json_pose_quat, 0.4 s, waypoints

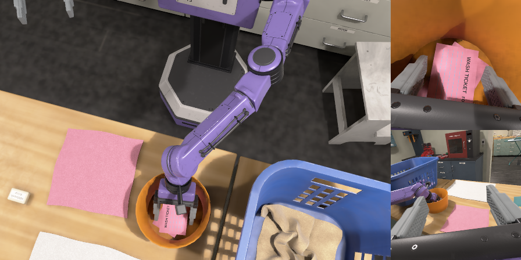R 445 -301 1239, 88 47 -7, 48 -88 6, 94. L 785 87 910, 60 6 -80, 16 -99 4, 88. Camera 824 152 1884, -30 -7 -95, -27 96 1
{"right": {"position": [0.445, -0.301, 1.239], "rotation": [0.146, -0.703, -0.201, -0.666], "gripper": 0.094}, "left": {"position": [0.785, 0.087, 0.910], "rotation": [0.005, -0.945, -0.081, -0.317], "gripper": 0.088}}

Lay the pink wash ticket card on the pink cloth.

{"left": {"position": [0.786, 0.087, 0.898]}}
